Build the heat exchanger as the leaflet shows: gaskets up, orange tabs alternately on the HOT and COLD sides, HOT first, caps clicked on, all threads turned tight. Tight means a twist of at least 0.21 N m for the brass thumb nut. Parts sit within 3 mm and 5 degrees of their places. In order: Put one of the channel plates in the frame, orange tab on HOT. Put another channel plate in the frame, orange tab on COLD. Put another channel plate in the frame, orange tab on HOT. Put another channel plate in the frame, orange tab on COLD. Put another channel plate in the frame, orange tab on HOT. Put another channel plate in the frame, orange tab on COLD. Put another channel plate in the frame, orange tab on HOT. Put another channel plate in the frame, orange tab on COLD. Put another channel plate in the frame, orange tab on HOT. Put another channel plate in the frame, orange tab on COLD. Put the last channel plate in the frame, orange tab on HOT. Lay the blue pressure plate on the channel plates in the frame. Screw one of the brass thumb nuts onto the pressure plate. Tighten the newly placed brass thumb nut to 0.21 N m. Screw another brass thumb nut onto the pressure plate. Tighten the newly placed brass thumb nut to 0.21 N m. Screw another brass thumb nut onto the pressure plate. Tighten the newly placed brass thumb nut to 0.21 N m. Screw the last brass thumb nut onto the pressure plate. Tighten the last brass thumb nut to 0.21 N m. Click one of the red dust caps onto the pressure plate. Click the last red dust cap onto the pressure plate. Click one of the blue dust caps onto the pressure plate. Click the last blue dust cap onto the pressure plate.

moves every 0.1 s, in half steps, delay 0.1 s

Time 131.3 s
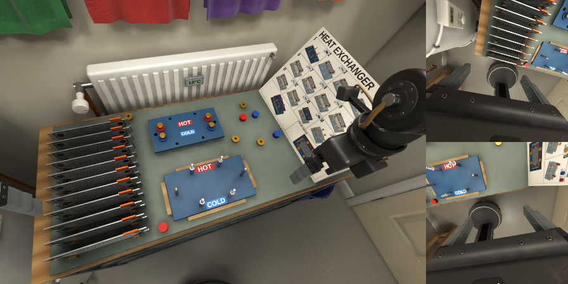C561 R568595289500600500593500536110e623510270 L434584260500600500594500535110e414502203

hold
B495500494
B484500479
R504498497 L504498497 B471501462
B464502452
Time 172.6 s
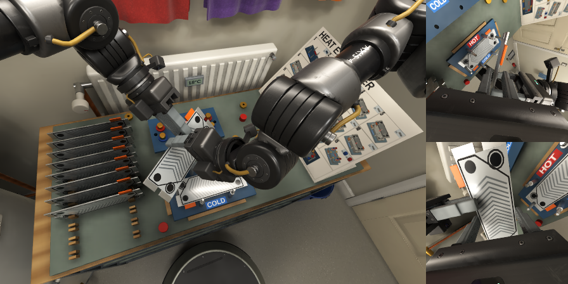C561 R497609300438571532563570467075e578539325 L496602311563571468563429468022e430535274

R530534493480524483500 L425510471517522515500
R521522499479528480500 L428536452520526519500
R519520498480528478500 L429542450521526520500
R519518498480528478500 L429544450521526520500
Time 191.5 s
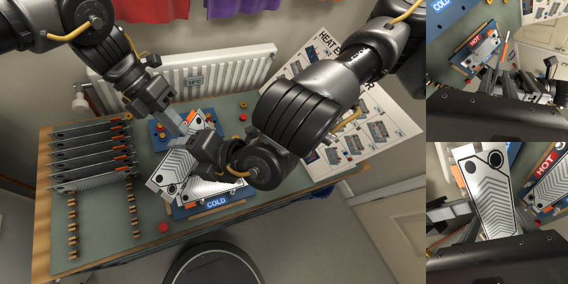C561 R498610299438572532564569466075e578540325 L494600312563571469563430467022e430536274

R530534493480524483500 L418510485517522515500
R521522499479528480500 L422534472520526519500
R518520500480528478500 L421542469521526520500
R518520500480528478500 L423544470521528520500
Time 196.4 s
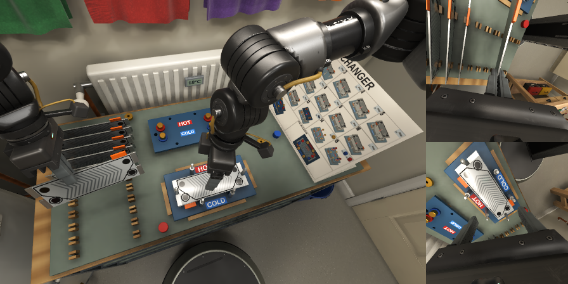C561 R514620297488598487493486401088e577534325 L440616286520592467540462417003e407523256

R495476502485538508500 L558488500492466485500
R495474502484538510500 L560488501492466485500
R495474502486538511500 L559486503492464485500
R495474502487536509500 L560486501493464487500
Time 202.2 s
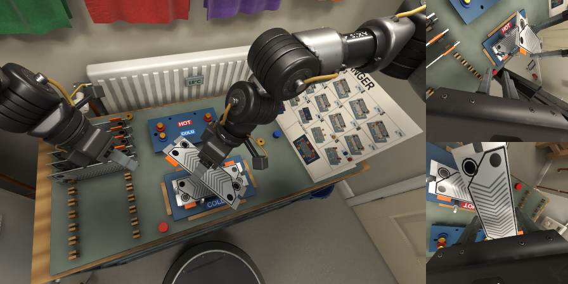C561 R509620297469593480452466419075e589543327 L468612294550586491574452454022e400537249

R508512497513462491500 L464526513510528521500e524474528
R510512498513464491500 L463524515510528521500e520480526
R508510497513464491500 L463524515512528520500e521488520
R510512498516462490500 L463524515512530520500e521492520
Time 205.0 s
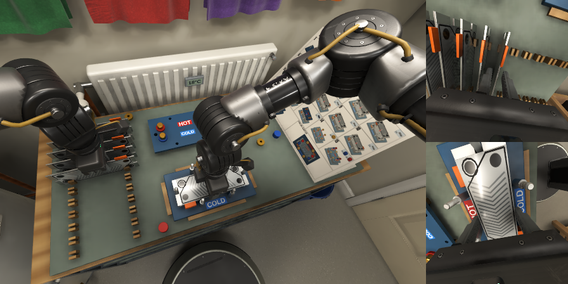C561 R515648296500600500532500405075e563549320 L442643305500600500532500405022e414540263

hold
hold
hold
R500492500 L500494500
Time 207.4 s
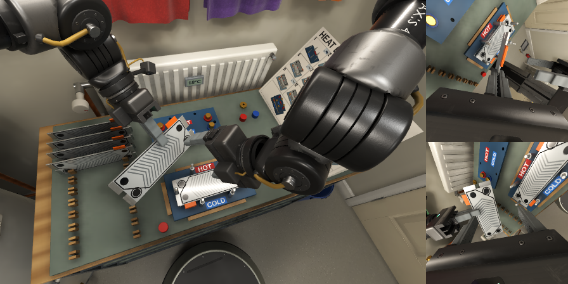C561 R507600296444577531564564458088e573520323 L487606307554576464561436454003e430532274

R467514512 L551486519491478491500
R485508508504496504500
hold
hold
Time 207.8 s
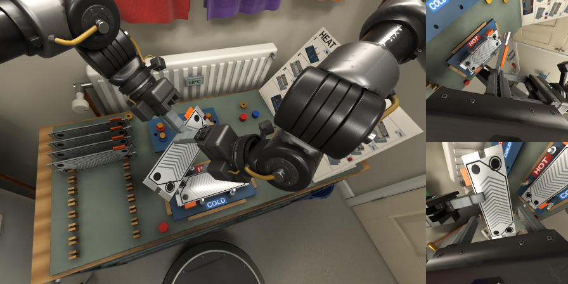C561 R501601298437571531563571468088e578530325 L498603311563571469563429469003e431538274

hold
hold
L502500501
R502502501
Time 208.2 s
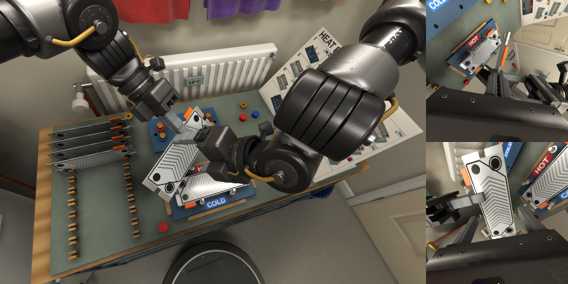C561 R501601298437570532563571468088e578530325 L498603310563571469563429469003e431538274

hold
L501498498
hold
R500500500
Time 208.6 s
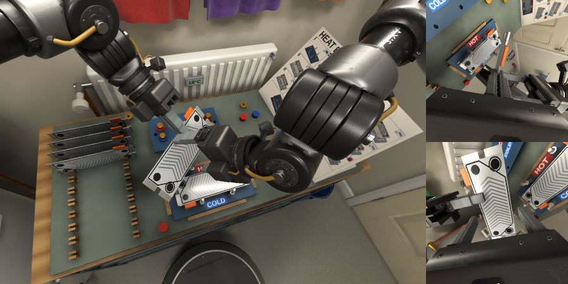C561 R501601298437571532563571468088e578531325 L498603310563571469563429468003e431538274

hold
R491508504
R477526511
R470534516
R475530514
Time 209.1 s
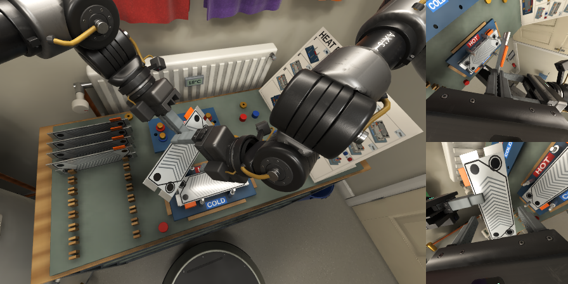C561 R499603299437571532563571468088e579534325 L498603310563571469563429468003e431538274

R485516508
R495506502
R498500499
hold
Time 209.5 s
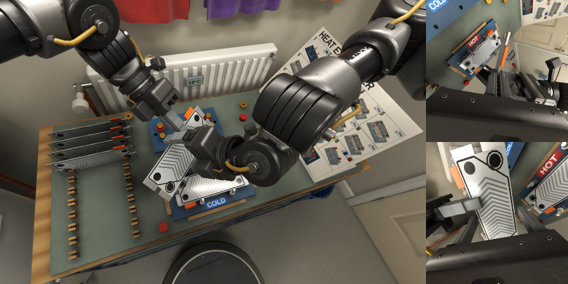C561 R496607301437571532563571468088e580541326 L498603311563571469563429468003e431538274

R500500500501500498478
hold
hold
hold
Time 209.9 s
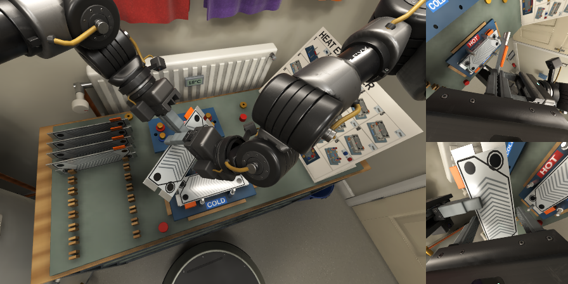C561 R496607301437571532564571469076e579540325 L498603311563571469563429468003e431538274

hold
hold
L500500500500500500519
hold
hold
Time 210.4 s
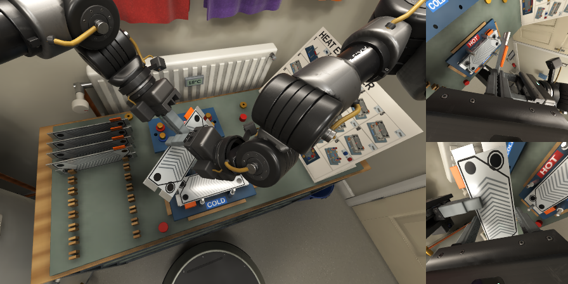C561 R496607301437571532564571469075e579540325 L498603310563571469563429468003e431538274

hold
hold
hold
R512512495498502499500 L484486505
R534536486494508495500 L453462517503504504500
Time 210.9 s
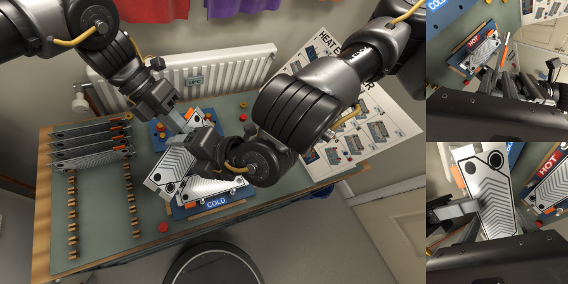C561 R496607301437571532564570468075e579540325 L498603311563571469563429468022e431538274

R545550482488516489500 L425462520507510508500
R537540489481522484500e462478492 L415492508513518513500
R526526497479526480500e454460490 L415524495519524516500e493460492
R519520503479528480500e457460492 L413540490521526520500
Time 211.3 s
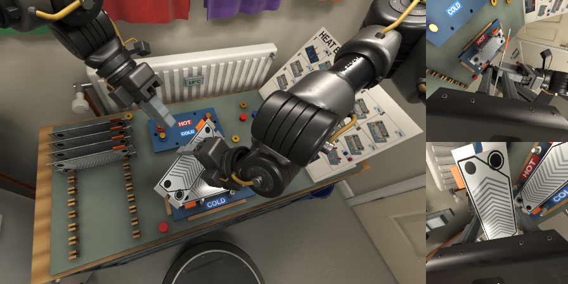C561 R502615298444577531564564458075e576541325 L486598313558575468564434462022e432529274

R518520500479528480500 L413542490523526521500
R519518498479528480500 L418544490521526520500
R521518499479528480500 L420542491521528520500
R520518497479526480500e478470491 L421542492521528520500
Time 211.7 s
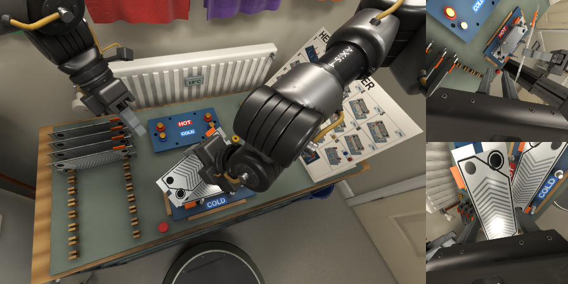C561 R506619298461588528561548437075e569535323 L470606312543586471563449442022e428524272

R520518497477526479500e479468492 L419542492523526521500
R518516496477526479500 L417542491521526520500
R518516496479526480500 L417540491521526520500
R520520497479526480500 L419542492521528520500
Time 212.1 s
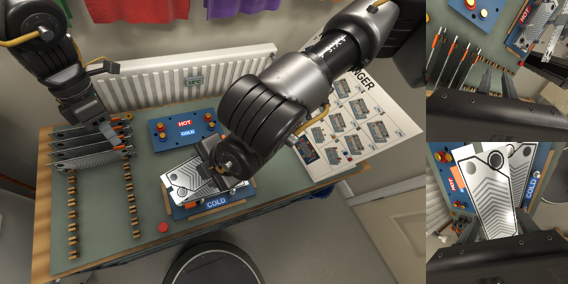C561 R510622298478595519554529421075e566530322 L454615310527594478556467424022e423523268

R520518497479528480500 L420540495523526521500
R520516497478528482500 L420540495523526521500
R516528495480524483500 L419540492521526520500e456514467
R513548497485520486500 L419538492521528520500
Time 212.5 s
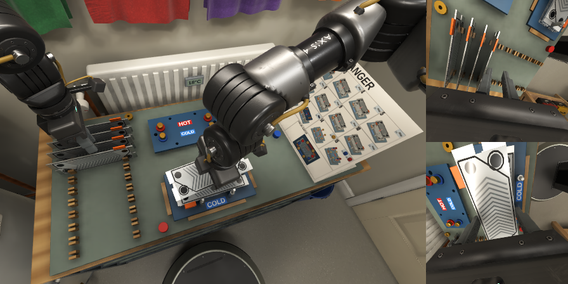C561 R514626297493599508540510409075e565533322 L438623309511599489544486412022e416524264

R508550497491512491500 L437530495517522515500
R505530498 L465516498
hold
R502498501500500500500
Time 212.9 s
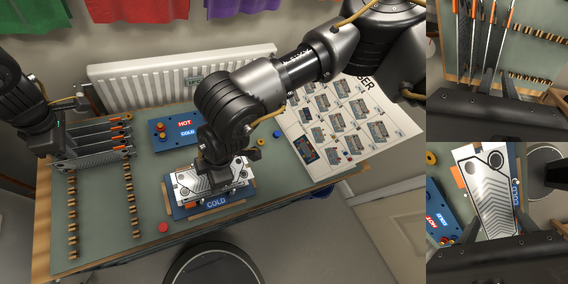C561 R515634296500600500532500405075e564539321 L426629308501600500532499405022e409526259

hold
L500500500
hold
hold
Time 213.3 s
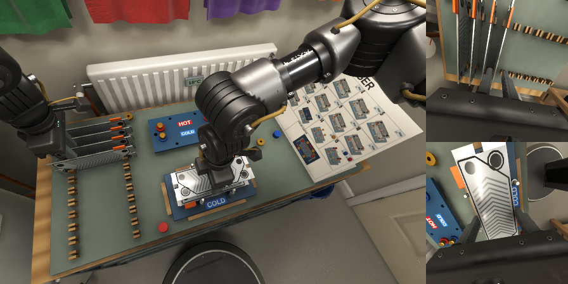C561 R515634297500600500532500405075e564539321 L426629308500600500532500405022e409526259

L501500498
R499498497 L501500498502500501500
hold
R498498499
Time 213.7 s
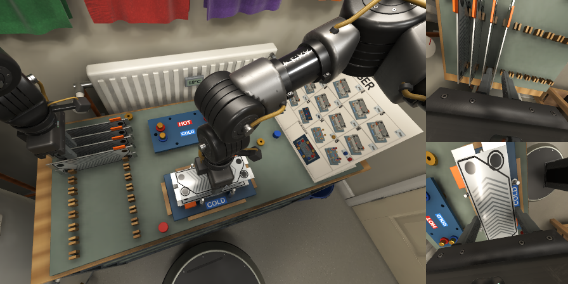C561 R515634297500600500532500405075e564539321 L426629308500600500532500405022e409526259

hold
hold
R502510501 L500522500
R502522501 L498546499
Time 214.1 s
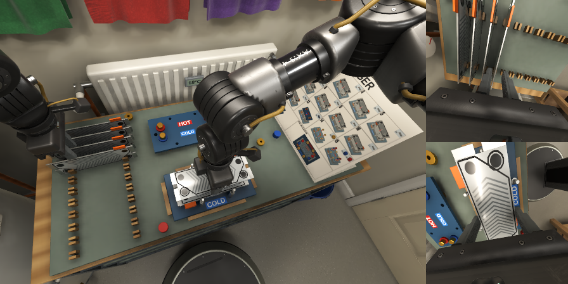C561 R515634297500600500532500405075e564539321 L426629308500600500532500405022e409526258

R502544501 L498562499e502556505
R500560500 L500558500e503552504
R501562498 L500546500e502540505
R500546500 L500528500e502522505
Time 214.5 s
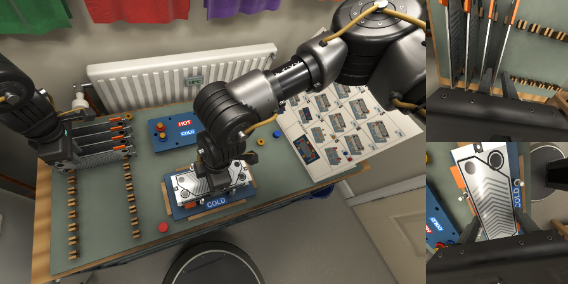C561 R515641297500600500532500405075e563545321 L425639308500600500532500405022e410535259

R502524501 L501514498
L501504498
R500502500
R500502500500500500513 L500500500500500500478
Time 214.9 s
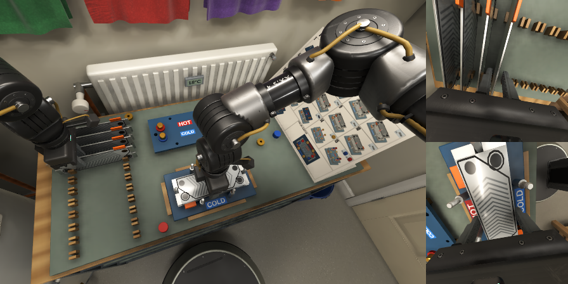C561 R515647297500600500532500405075e563549320 L425643308500600500532500405022e410538260

hold
hold
L500498500
hold
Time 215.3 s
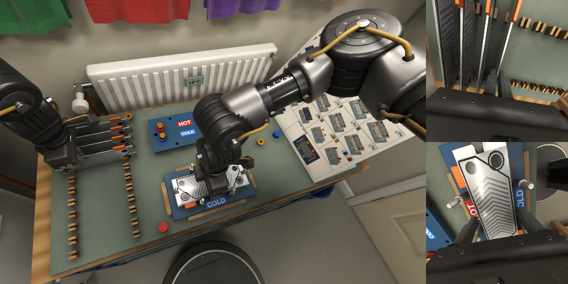C561 R515648297500600499532499405088e563549320 L425643308500600500532500405004e410538260

hold
R500492500 L500494500
R500454500 L500464500
R500414500500502500500 L502432496496500498500
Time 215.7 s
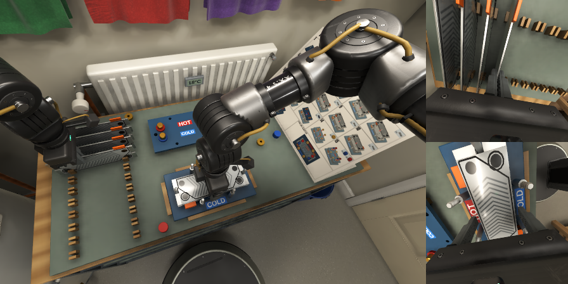C561 R515647297500600500532500405088e563549320 L425642308500600500532500405003e410538260

R500392500496510503500 L509416478487500495500
R499398497494518504500 L515422456477500493500
R498424499490526506500 L522432444468500488500
R496454500487532507500 L524440443464498486500
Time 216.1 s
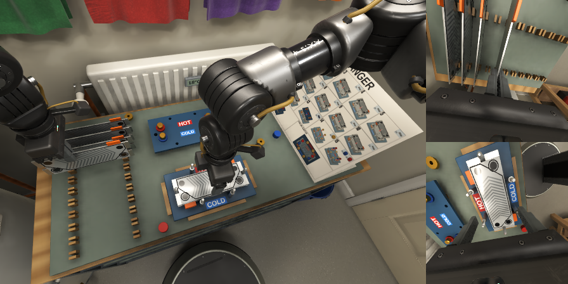C561 R515627296498600497524498403088e566537322 L427627303503600491532490406003e409529258

R496474500485536508500e538492513 L533450445465494485500
R496476500485538508500 L541454451470488485500
R496474500485538508500 L550464463477478484500e507484504
R496474500487536509500 L556474477483470485500e505490503
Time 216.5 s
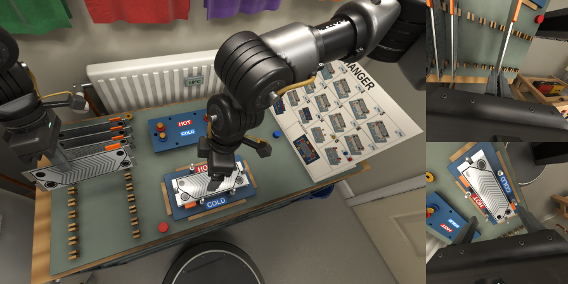C561 R514621297491599489500489401088e573534324 L433618293514594470535467412003e411524260

R496476500487536509500 L560484488488466485500e496500496
R496476500485538508500 L562488493489466486500
R495476502485538508500 L561490495492466485500
R492474503486538511500 L563488496492466485500
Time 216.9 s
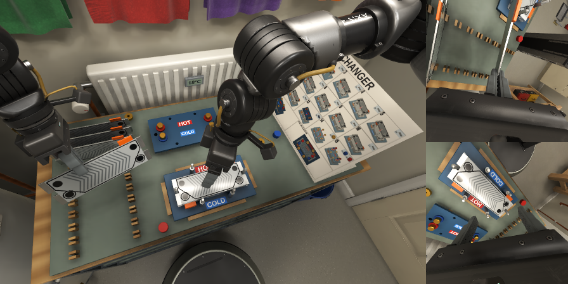C561 R513617297482597483476479405088e581535326 L445615290529590467549456425003e410524259

R493474501486536511500 L561486495492464485500
R495474502487536509500 L561486495492464485500
R496474503485536508500 L560486497494464486500
R494474504485538508500 L560488497493466487500
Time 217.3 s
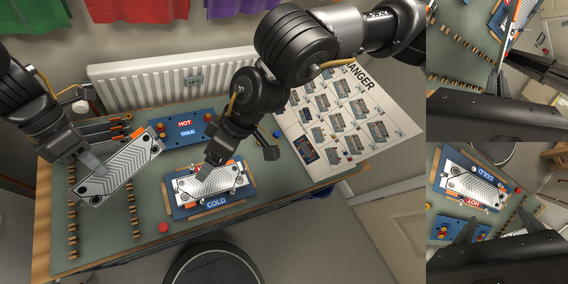C561 R512611297471594480456469416088e589536327 L457612289545585471561447441003e405529255

R493474501485538508500 L560488497491466487500
R494474504487536509500 L561486499492466485500
R495474502487536509500 L559486499492464485500
R496474504487536509500 L560486497492464485500
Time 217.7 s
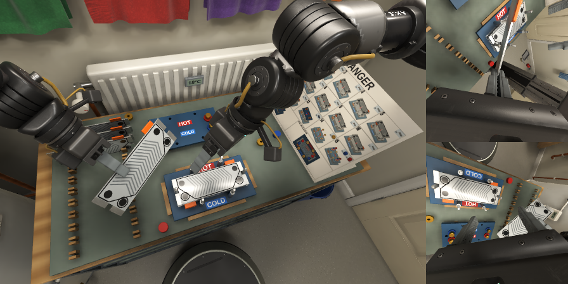C561 R511606298461590480439458433088e596538327 L468610289558579479568439459003e401536250

R494474504487538509500 L560486497492464485500
R494474504486538511500 L559486499494466486500
R494472504484538510500 L558486500494466486500
R496474504485536508500 L558486500492466485500
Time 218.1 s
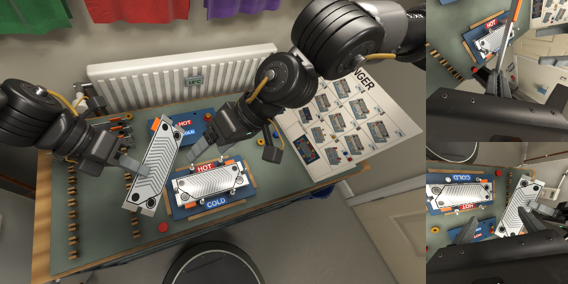C561 R509601299450585483427448455088e602539327 L480607289568572490569431479003e397544245

R496474504487536509500 L558486500492464485500
R493478505487536509500e519498498 L556488499491464487500
R479500503487532507500 L556486499493466487500
R464520500490526506500 L552488499493468487500
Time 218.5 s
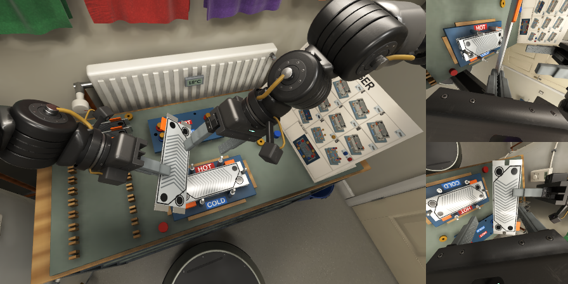C561 R508597300442581488422441479088e607540327 L491605289575566504566425499003e396551241

R471526496494516504500 L534490499496478491500
R485512499 L513496500498490495500
hold
L501500498
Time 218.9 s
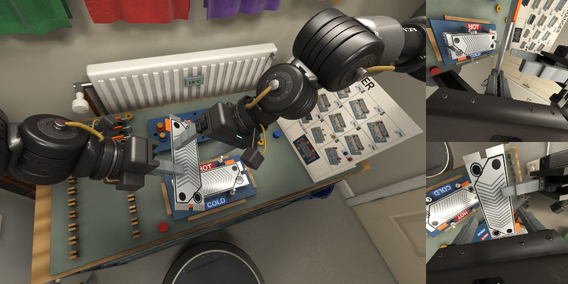C561 R503600300439579491422439488088e604544327 L497603289578562512561421509003e396556240

hold
hold
R485520499
R470536498499500502500
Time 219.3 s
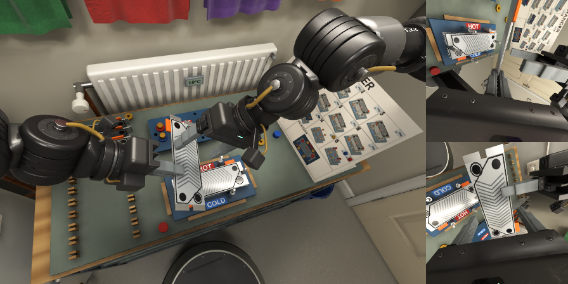C561 R503600300439579491422438488088e604544327 L497603288578562512561421509003e396556240

R469540495
R477526497
R490512497
hold
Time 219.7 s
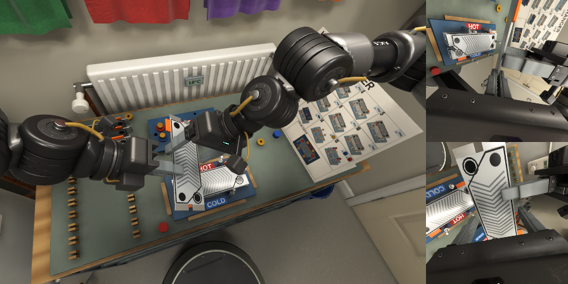C561 R498607299439578490423438489088e599550326 L497604289578562512561421509003e396556240

hold
R500500500500502500478
R499500502
R500500500500500500500
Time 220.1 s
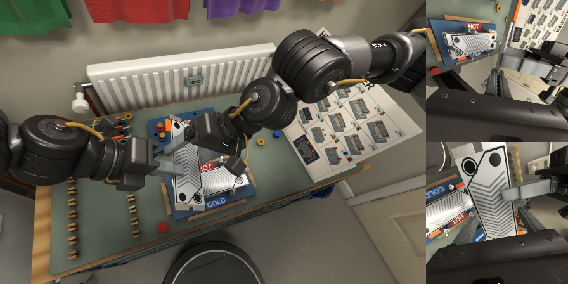C561 R498607299438578491423438489088e599550326 L497604288578562512561421509003e396556240

hold
hold
hold
L500500500500500500519
hold
